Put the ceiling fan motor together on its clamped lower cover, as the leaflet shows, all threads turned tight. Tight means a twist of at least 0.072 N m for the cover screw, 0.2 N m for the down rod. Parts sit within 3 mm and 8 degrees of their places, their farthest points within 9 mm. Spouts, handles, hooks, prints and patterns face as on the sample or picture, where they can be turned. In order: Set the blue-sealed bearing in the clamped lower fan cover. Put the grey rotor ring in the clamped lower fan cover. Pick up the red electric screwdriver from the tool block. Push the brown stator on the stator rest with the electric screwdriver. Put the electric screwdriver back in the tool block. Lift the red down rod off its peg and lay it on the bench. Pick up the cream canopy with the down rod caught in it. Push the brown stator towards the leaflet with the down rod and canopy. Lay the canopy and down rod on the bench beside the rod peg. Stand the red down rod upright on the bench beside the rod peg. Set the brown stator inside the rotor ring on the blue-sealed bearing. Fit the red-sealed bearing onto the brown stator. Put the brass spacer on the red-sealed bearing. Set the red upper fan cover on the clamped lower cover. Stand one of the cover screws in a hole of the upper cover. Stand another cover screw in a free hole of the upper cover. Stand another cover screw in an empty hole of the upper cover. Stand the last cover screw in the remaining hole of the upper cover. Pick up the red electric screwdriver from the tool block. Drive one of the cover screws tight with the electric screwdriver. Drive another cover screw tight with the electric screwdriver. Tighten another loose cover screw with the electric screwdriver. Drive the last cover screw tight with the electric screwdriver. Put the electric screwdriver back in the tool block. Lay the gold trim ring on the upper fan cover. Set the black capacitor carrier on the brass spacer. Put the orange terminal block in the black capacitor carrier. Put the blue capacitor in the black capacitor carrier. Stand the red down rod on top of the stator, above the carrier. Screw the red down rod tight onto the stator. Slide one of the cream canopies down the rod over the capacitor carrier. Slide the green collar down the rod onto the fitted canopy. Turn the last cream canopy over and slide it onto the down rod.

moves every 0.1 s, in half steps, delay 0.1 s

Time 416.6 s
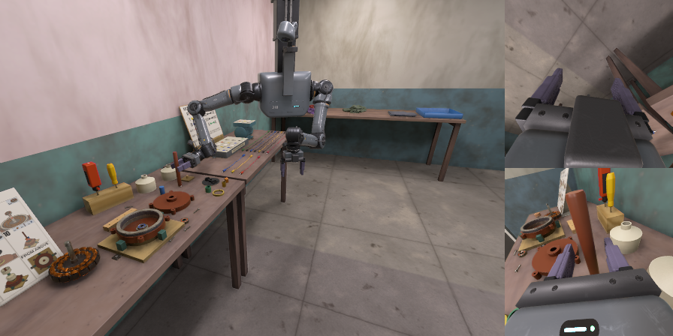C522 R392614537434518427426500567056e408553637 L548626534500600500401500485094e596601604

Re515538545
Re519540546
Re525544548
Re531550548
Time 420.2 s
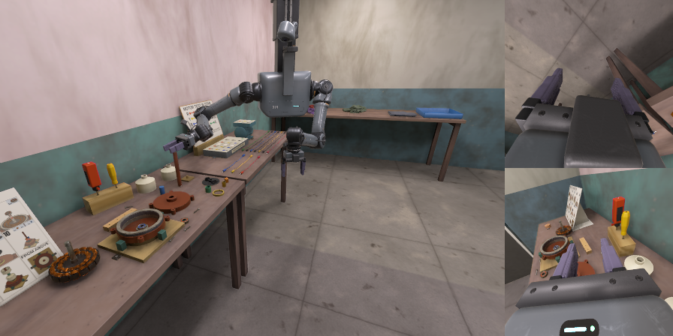C522 R395583517436520425424500565044e413564644 L550627533500600500402500482094e596601604

B518490542
B523487552
B527484560
B529481567
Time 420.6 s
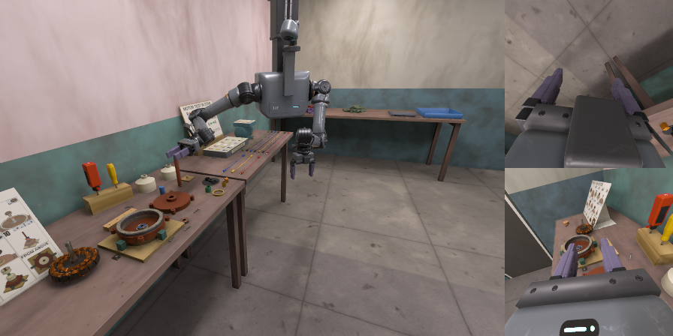C522 R412583484449520417415500552044e411564613 L564627524500600500405500467094e598601601

B529478572
B529475575
B529473575
B528472574
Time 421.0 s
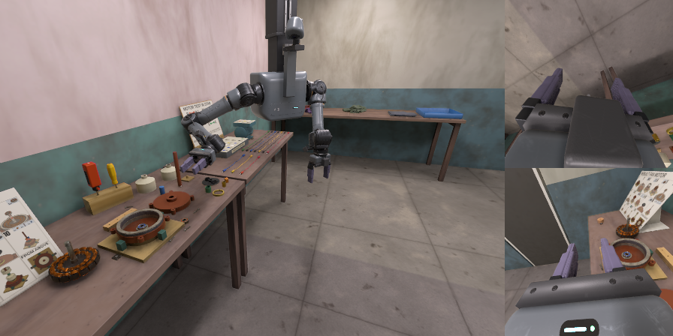C522 R444583443469520407405500532044e414564567 L583627515500600500415500447094e599601599

B526474571
B524476566
B521479559
B518482550
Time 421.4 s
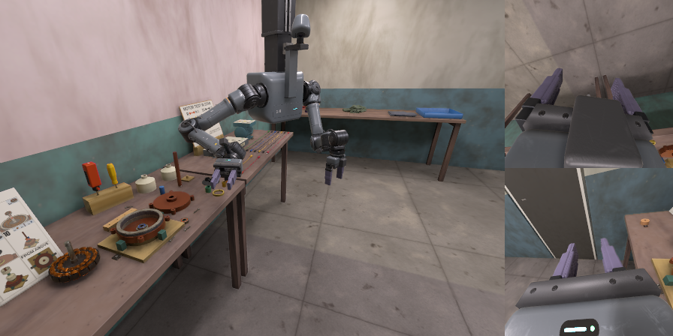C522 R479582412488520403401500512044e423564528 L600626511500600499428500431094e599601597

B515485540
B510489529
B506493517
hold
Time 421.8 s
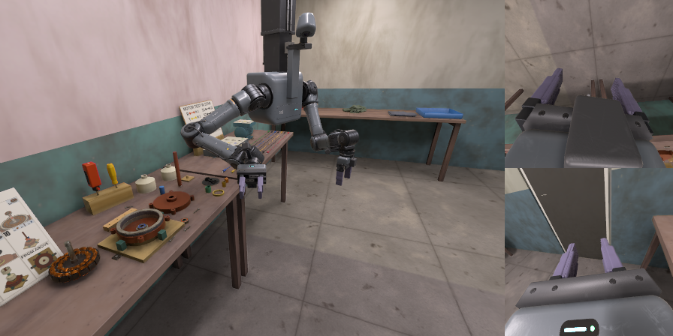C522 R497582400498520402400500502044e431564511 L608626511500600500435500424094e599601596

R499502504
hold
hold
hold
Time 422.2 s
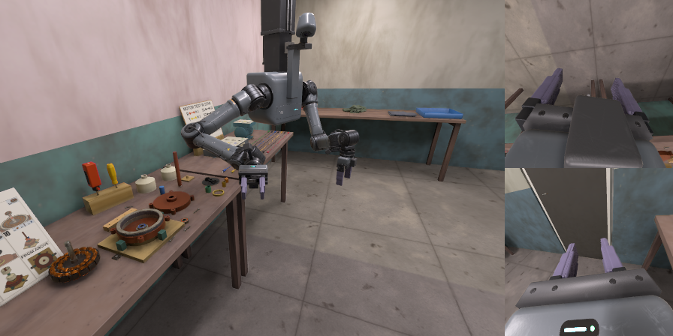C522 R497583401498520402400500502044e431564511 L608627511500600500435500424094e599601596

hold
hold
hold
R500506500e500506500 L500506500e500506500
R500520500e500520500 L500520500e500520500
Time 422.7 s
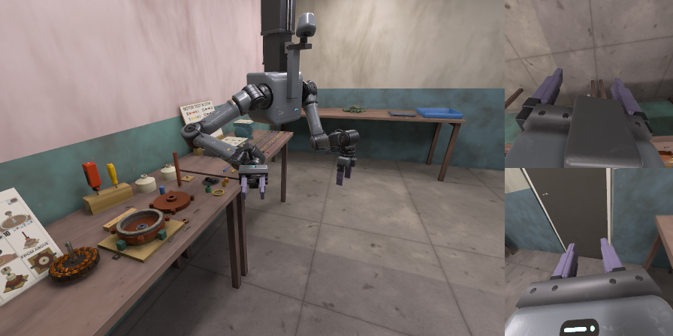C522 R497583401498520402400500502044e431564511 L608627511500600500435500424094e599601596

R500536500e500534500 L500536500e500534500
R500548500e501540498 L499548502e497542501
R500550500e501542498 L500552500e497544503
R500544500e500542500 L500546500e499542502
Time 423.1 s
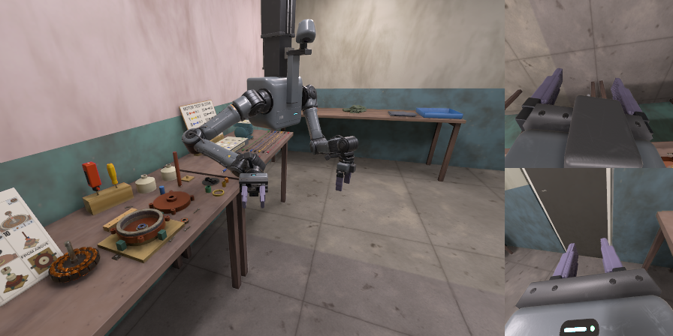C522 R497593401498520402400500502044e431572511 L608637511500600500435500424094e598610596

R500540500e500540500 L500540500e500540500
R500538500e500540500 L500538500e500540500
R500534500e499540502 L500532500e503540499
R502520501e499534502 L500520500e503532497
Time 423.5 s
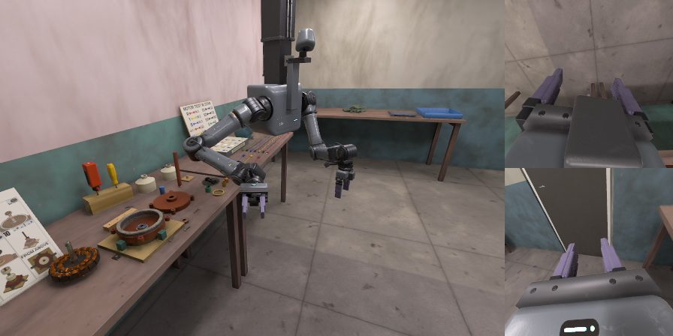C522 R497601401498520402400500502044e431581511 L608645511500600500435500424094e598619596

hold
R500500500
hold
hold
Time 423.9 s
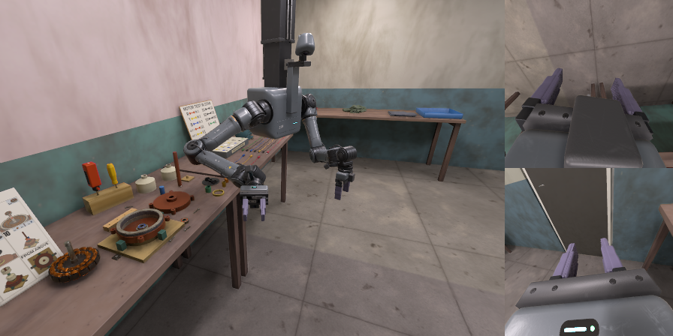C522 R497602401498520402400500502044e431583511 L608646511500600500435500424094e599620595

hold
R475502498500504500500 L500500500
R449504496503510499500
R422508496504514499500
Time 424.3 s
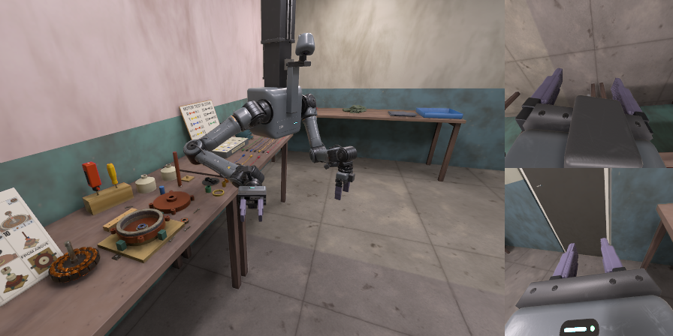C522 R492602400494520402400500506044e430584514 L608646511500600500435500424094e599620595

R403510496504518499500
R394508498503520499500
R392508497503520497500
R392510495505518497500 L500500500
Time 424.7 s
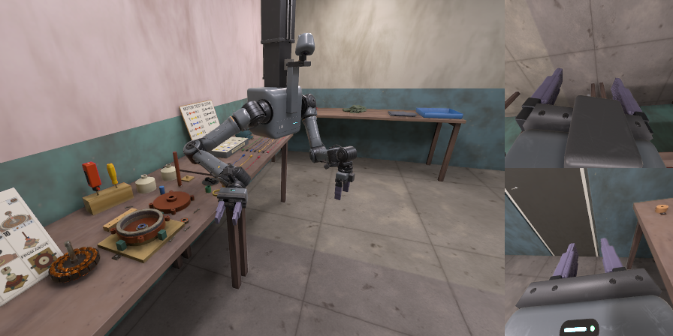C522 R469605400481524405402501520044e427588524 L608646511500600500435500424094e599620595

R394508496503518499500
R394508496503520499500
R394508496503520499500
R394508496503520499500
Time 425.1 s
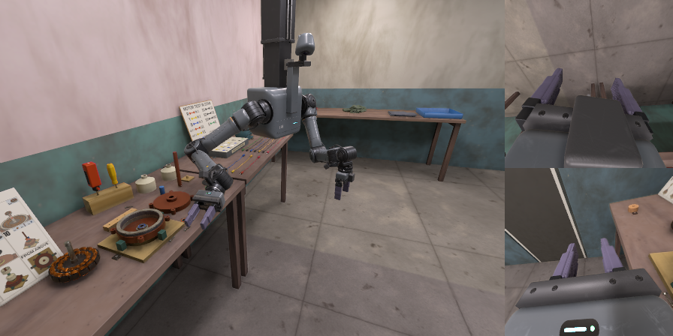C522 R445606399468526409406501534044e426590531 L608646511500600500435500424094e599620595

R394510498503520499500
R394508498503520499500
R396508498503520499500
R396508498503520499500
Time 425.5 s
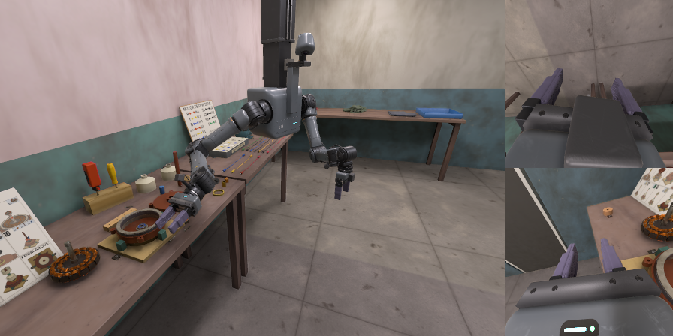C522 R422608398455528415412502548044e426591533 L608646511500600500435500424094e599620595

R394508498502520501500
R396508496502518501500
R396506496503520499500
R396508498503520499500
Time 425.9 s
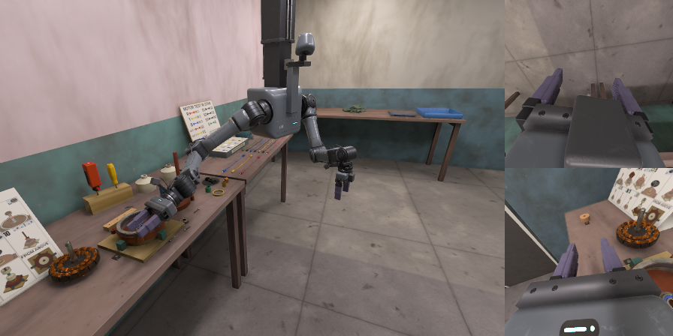C522 R398610398443530424420501560044e427590530 L608646511500600500435500424094e599620595

R396508498502520501500
R395508500502520501500
R396506498500520500500
R396508498500520500500
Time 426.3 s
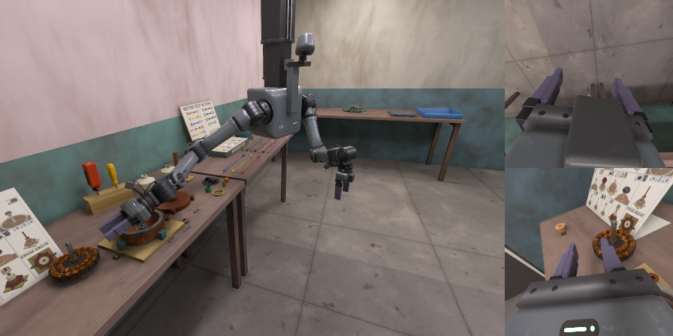C522 R375612397432531433430501571044e427588523 L608646511500600500435500424094e599620596

R402508498502518501500
R431514499502514501500
R462520501500508500500
R483516501500504500500
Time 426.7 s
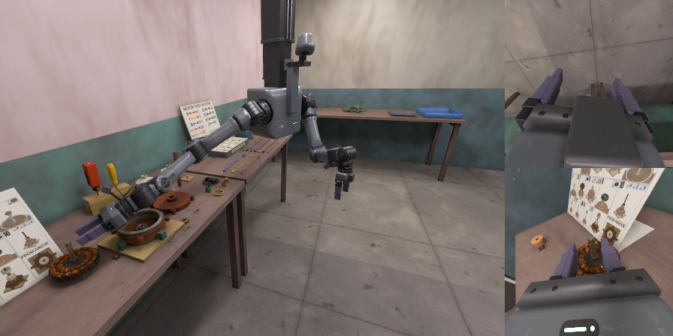C522 R359615397426531441438500578044e430585514 L608646511500600500435500424094e599620596

R494510500
hold
hold
R500500500
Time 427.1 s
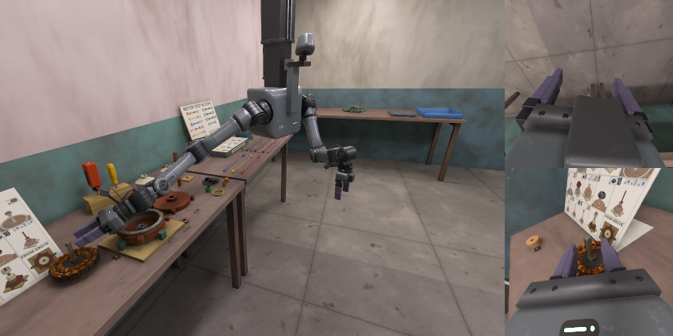C522 R358616397425531442438500579044e430585513 L608646511500600500435500424094e599620595

hold
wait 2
R494508494
R487516488
R479518479
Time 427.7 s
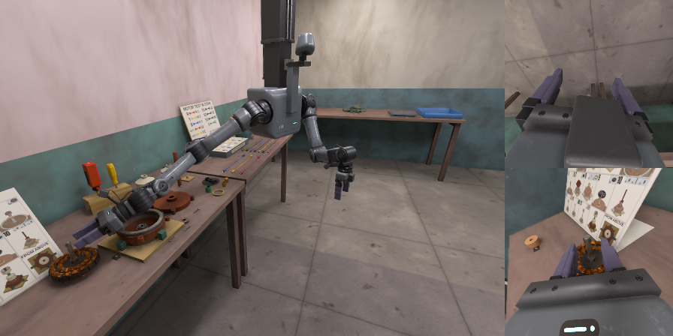C522 R356618396425531442438500579044e431584511 L608646511500600500435500424094e599620595

R474518475
R476514478
R481508486
R489502494500502500500
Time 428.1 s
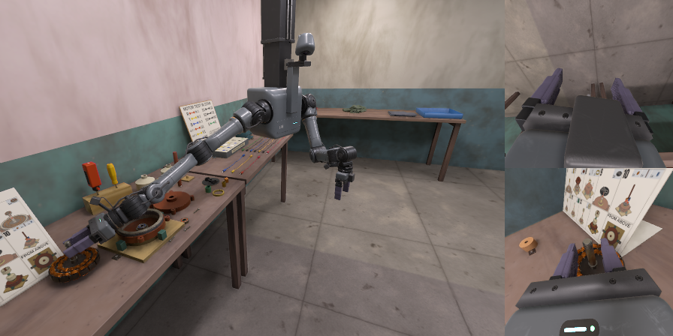C522 R351621391425531441438500579044e438580499 L608646511500600500435500424094e599620595

hold
hold
R500502500500500500460
R500502500500500500460
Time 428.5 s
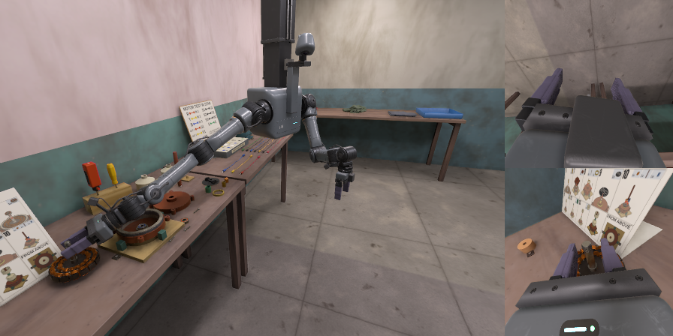C522 R351621391425531442439500579044e439580497 L608646511500600500435500424094e599620596

R500500500500500500460
hold
hold
R500500500500500500467
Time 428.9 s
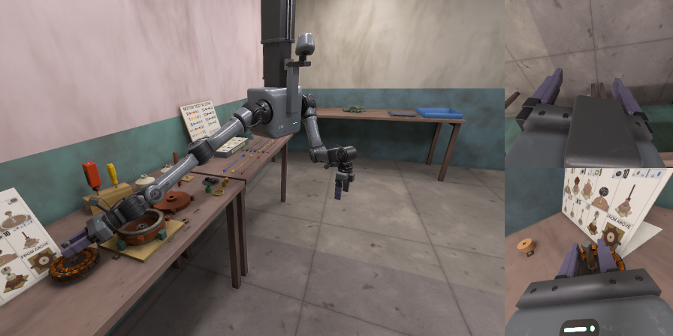C522 R351621391425531442439500579019e439580497 L608646511500600500435500424094e599620595

hold
hold
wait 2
R500480500
R500458500
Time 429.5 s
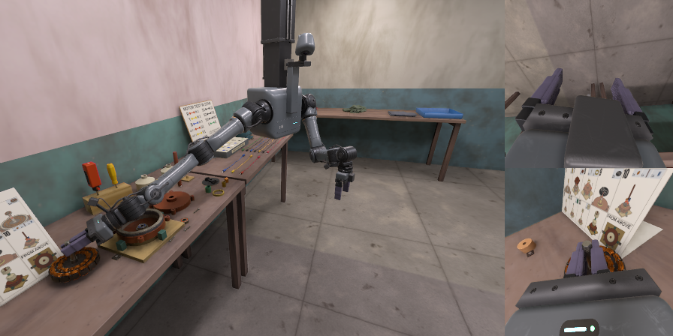C522 R351621392425531442439500579014e438580498 L608646511500600500435500424094e599620595

R497424495497494501500
R502398492496490501500e458486547
R519396506497488503500e455502568
R536412530497486503500
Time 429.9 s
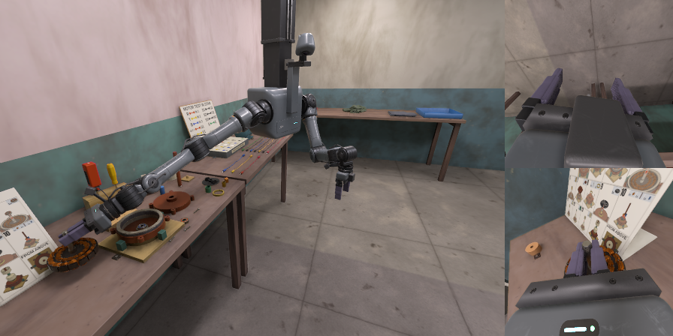C522 R352607393428533439436500577014e429578510 L608646511500600500435500424094e599620595

R553444557497486503500
R564468571495486503500
R569482574495486503500e490544610
R571482573497486503500e510558602
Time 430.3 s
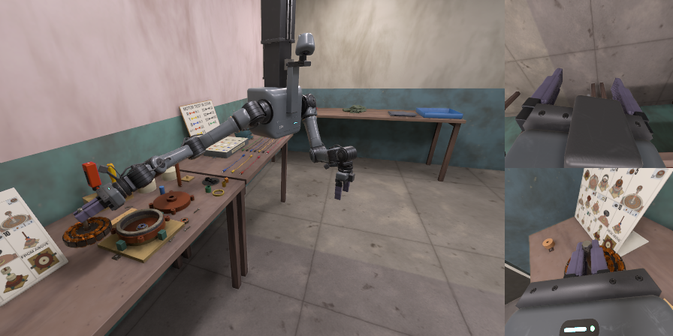C522 R365599406434533432428500569014e424586534 L608646512500600500435500424094e599620595

R574482572497486501500e518554596
R573486574496484501500e518540594
R571488573495484503500
R563494566495486503500e528532582
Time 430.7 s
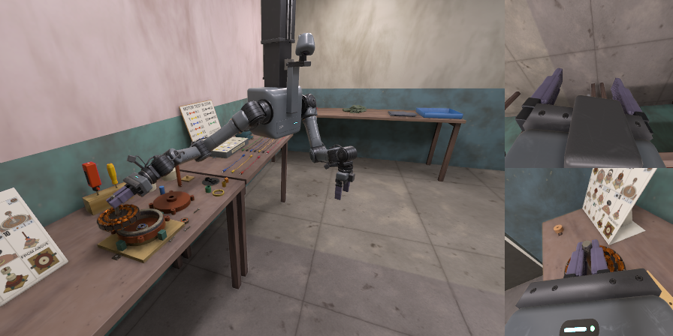C522 R381598424442533425421500561014e428596555 L608646511500600500435500424094e599620595

R540502538e532534546
R514508509497496501500e525528514
R502502494
R497498495497498501500
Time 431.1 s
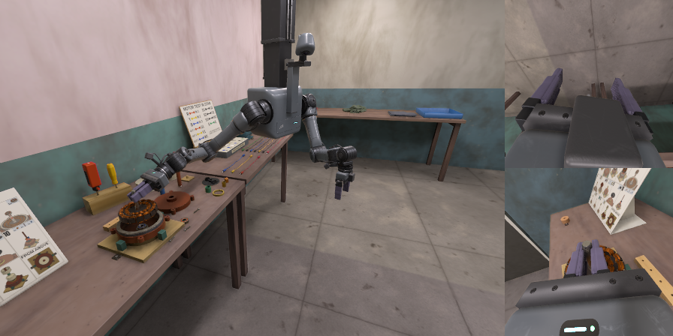C522 R388600431446532422418500557014e433601561 L609646511500600500435500424094e599620596

hold
hold
hold
hold
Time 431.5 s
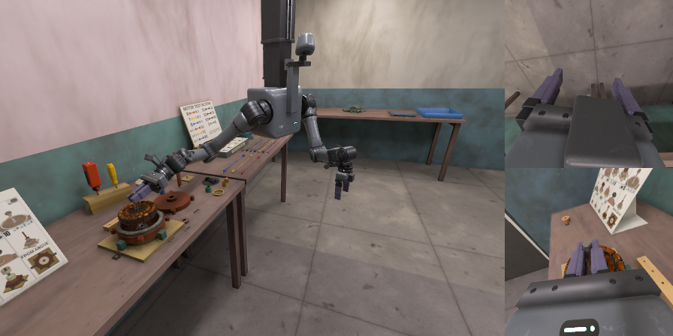C522 R388601431447531421417500556014e433601561 L608646511500600500435500424094e599620596

hold
R499494497
hold
hold
hold
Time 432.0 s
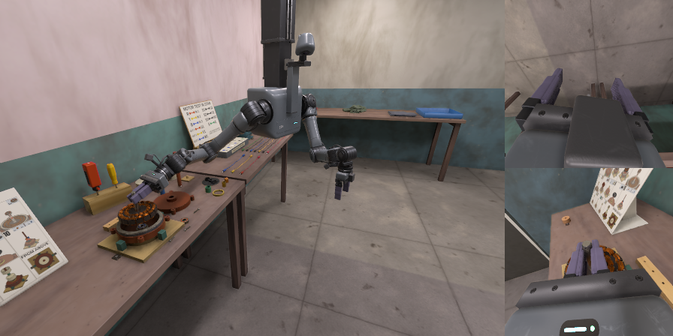C522 R388601431447531421417500556014e433601561 L608646511500600500435500424094e599620596

hold
hold
R497492497
hold
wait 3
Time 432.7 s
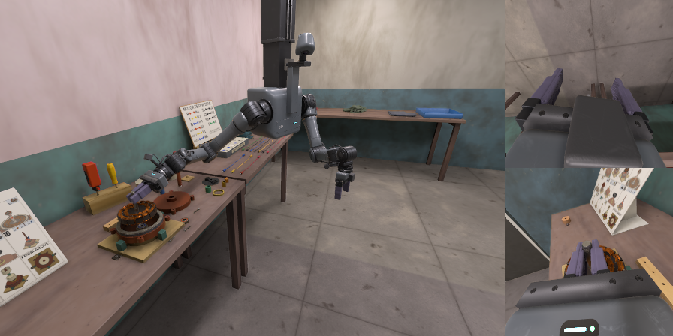C522 R388600430447531421417500556014e433601560 L608646511500600500435500424094e599620596

R500502500500500500500
R500510500501500498500
R500516500
R500514500500500500500
R500506500
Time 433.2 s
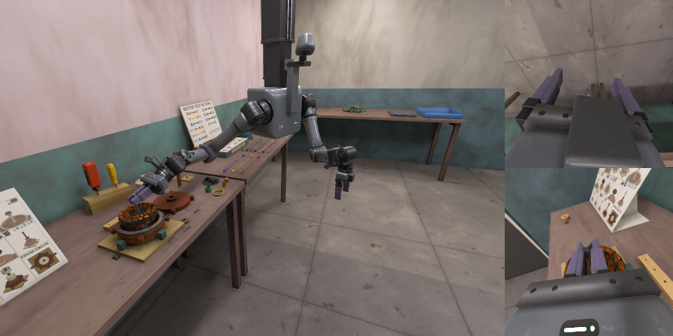C522 R388604431447533422417500556014e433602561 L608646511500600500435500424094e599620596

R499498497
hold
R499494497
hold
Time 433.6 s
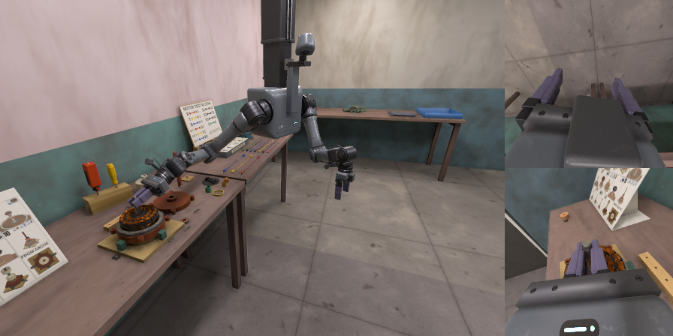C522 R388605431447533422417500556014e433602561 L608646511500600500435500424094e599620596

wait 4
R499496497
R499500497
R499502497499500502500
R498504499
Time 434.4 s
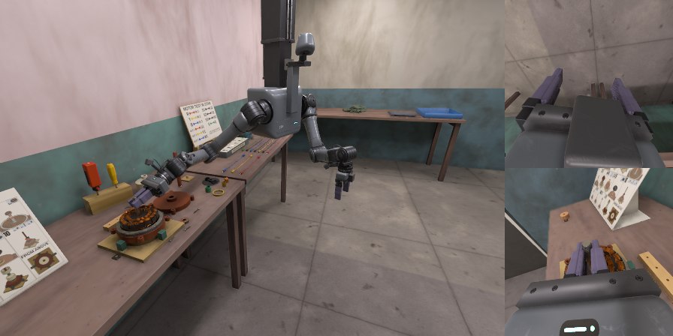C522 R388606430447533422417500556014e434602561 L608646511500600500435500424094e599620596

R498506499
R498506499
R499506497
R499504497
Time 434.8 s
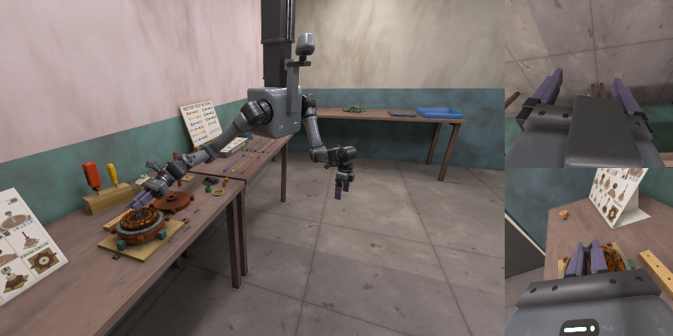C522 R388609431447533422417500556014e434602561 L608646511500600500435500424094e599620596

R501504498
R500504500
R498506499
R498506499
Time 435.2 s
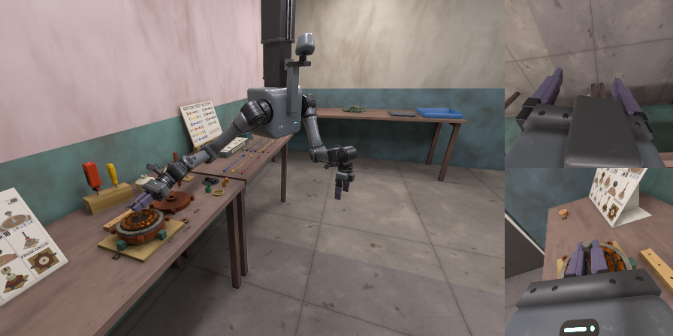C522 R388610430447532422417500556014e434603562 L608646511500600500435500424094e599620596

R500504500
hold
hold
hold
R500504500
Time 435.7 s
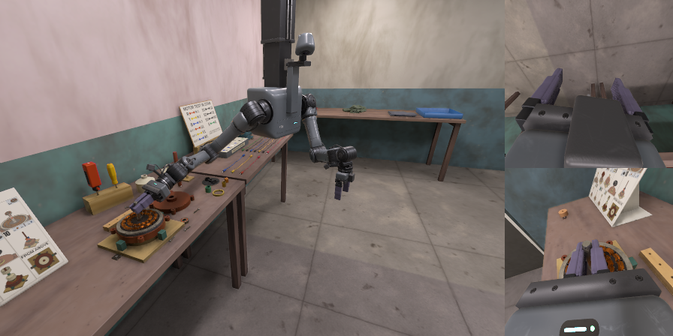C522 R388611431447532422417500556014e434603562 L608646511500600500435500424094e599620596

R502510501
R502514501
R501514503
R503520503
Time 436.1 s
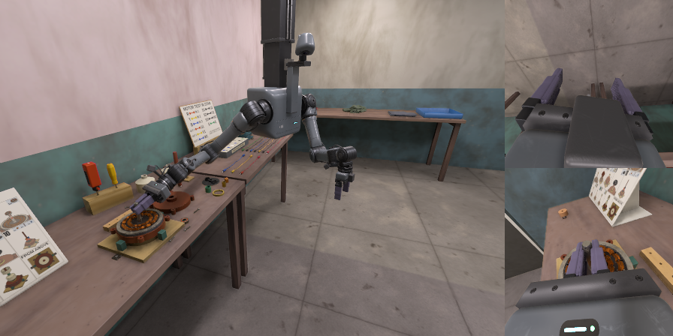C522 R388612431447531422417500556014e435603563 L608646511500600500435500424094e599620596

R503526503
R503532503
R503536503
hold
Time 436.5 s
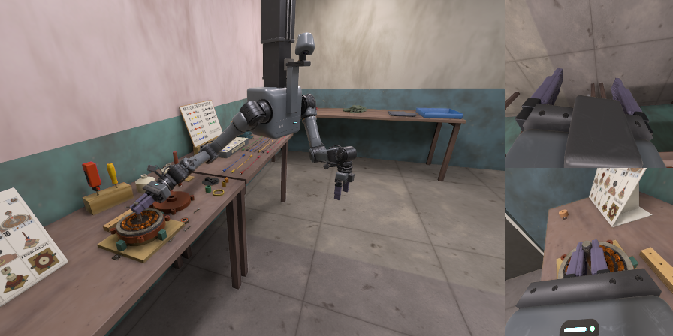C522 R388612431446530421417500556014e435604563 L608646511500600500435500424094e599620596

hold
hold
R503528503
R501522503
R502516501
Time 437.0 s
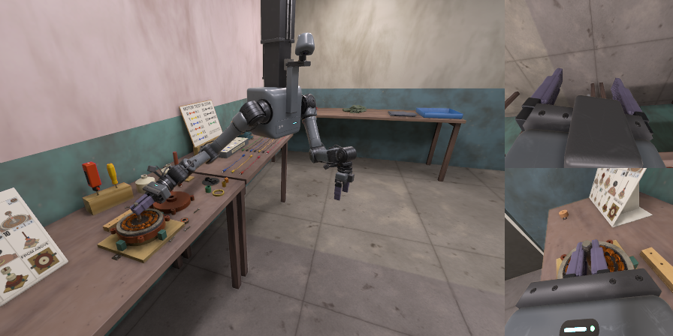C522 R388612431446530421417500556014e435604563 L608646511500600500435500424094e599620596

R500510500
R500504500
R500500500
R500498500
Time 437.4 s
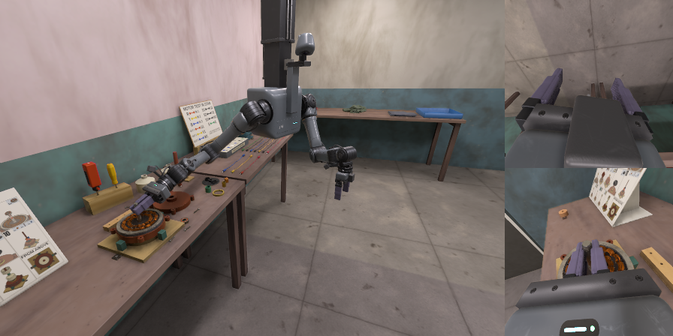C522 R388612430447531421417500556014e435603562 L608646511500600500435500424094e599620595

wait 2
R500500500
R500504500503500499518
R500506500
hold
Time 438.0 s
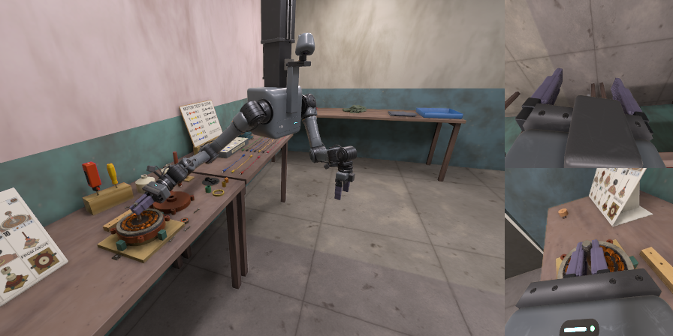C522 R388612430447532422417500556014e434603562 L608646511500600500435500424094e599620595

R500506500
hold
hold
R500496500
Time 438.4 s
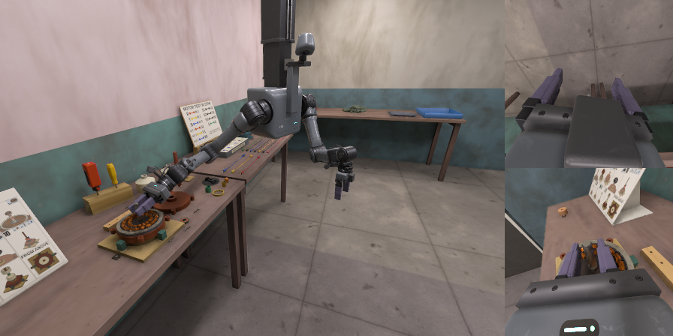C522 R388613430447533422417500556032e434603562 L608646511500600500435500424094e599620596

R500478500
R500456500
R500444500
R502444501505500497500
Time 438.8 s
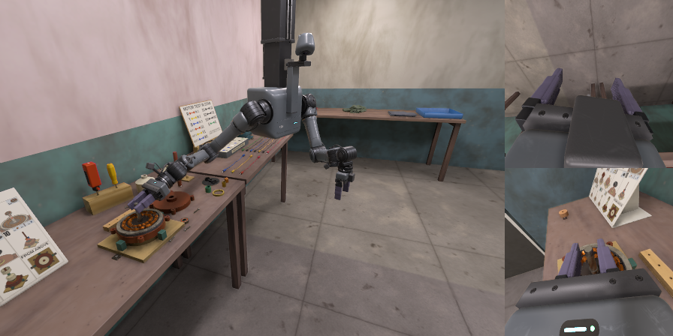C522 R388606430447533422417500556032e433601561 L608646511500600500435500424094e599620596

R517460507516498490500
R532480519528496486510
R547508530533496483500
R556532537533496483500
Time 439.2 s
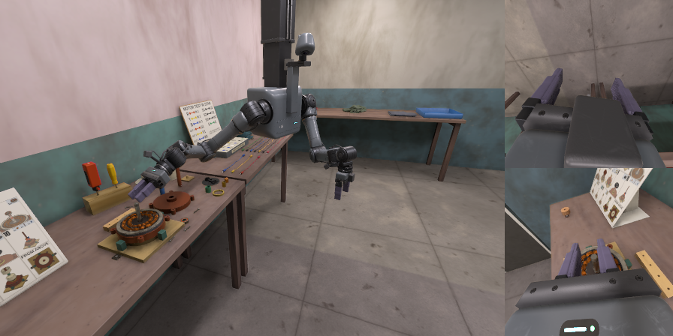C522 R393599433451547427416498554032e430599555 L608646511500600500435500424094e599620596

R559542538533494483500
R559544538533494481500e479472462
R556546537533494481500e462444475
R550552535533494483500e450418492
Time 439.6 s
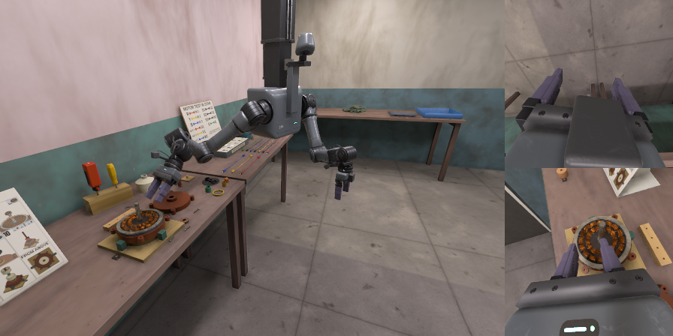C522 R406608441462569438414497550042e426593549 L608646511500600500435500424094e599620596

R532552525526496485500e458424501
R517548514518498489500e474448502
R507528504e489476501
Re496492501
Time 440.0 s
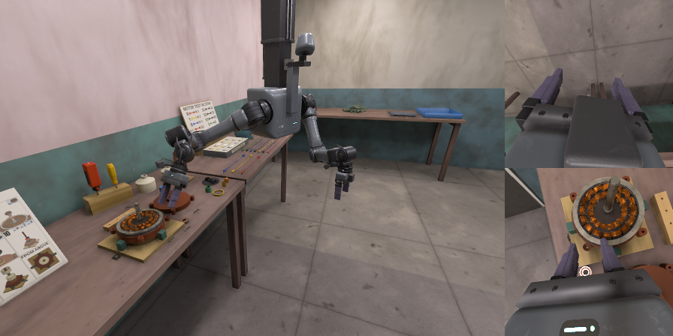C522 R412618446469581450412496548042e420581549 L608646511500600500435500424094e599620595

hold
hold
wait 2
R500502500
R502504501
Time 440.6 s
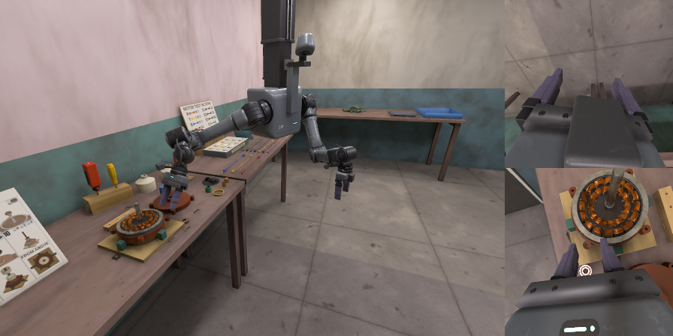C522 R412618446470581450412496547042e419581549 L608646511500600500435500424094e599620595

hold
hold
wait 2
R505500497 B500500498
R509500492500498500500 B500500496
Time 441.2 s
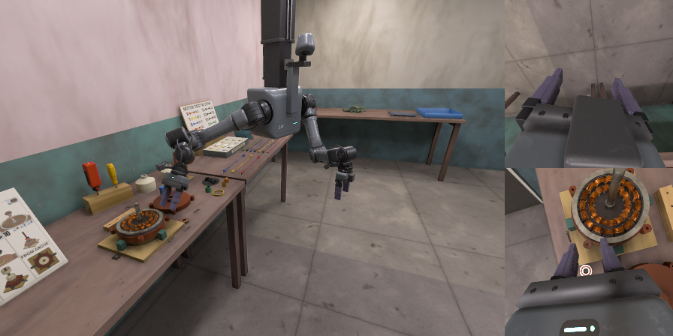C522 R412619446470581450412496548042e419581549 L608646511500600500435500424094e599620595

R514500490500496500500 B500500495
R516500488 B499500493
R521500486500496500500 B499500491
R524500483 B499499489
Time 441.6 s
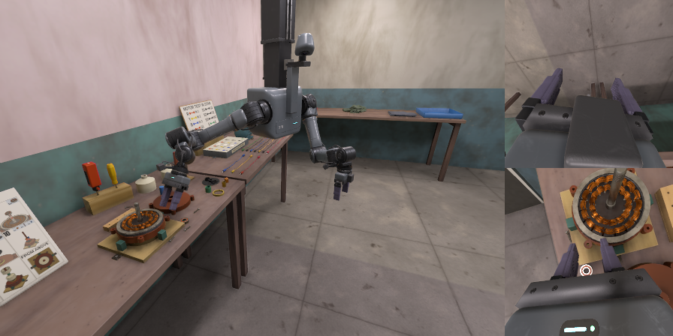C522 R412619446470581450412496547042e418581549 L606646510500600500433500426094e598620594

R528500477500496500500 B500499488
R531498474500494500500 B500500486
R536498474501492498500 B499500485
R540502473501492498500 B499499484
